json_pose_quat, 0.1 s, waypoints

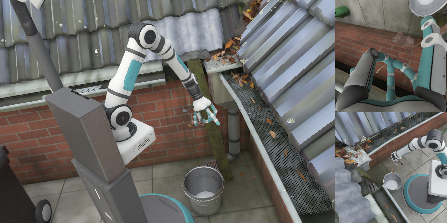R 505 -168 816, -3 -46 -89, 99 -10 2, 1, tips 0 -6 133, 94 -30 143, 7 8 134, -6 6 134, -100 -33 140. Camera -423 -885 1756, 54 61 -58, 66 -74 -16
{"arm": {"position": [0.505, -0.168, 0.816], "rotation": [0.167, 0.723, 0.648, -0.171], "gripper": 0.001, "thumb": [0.000, -0.006, 0.133], "index": [0.094, -0.030, 0.143], "middle": [0.007, 0.008, 0.134], "ring": [-0.006, 0.006, 0.134], "little": [-0.100, -0.033, 0.140]}}

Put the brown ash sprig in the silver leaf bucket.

{"arm": {"position": [0.513, -0.162, 0.716], "rotation": [0.233, 0.670, 0.673, -0.212], "gripper": 0.000, "thumb": [0.000, -0.003, 0.130], "middle": [0.003, 0.004, 0.130], "ring": [-0.002, 0.004, 0.130], "little": [-0.103, -0.033, 0.137]}}
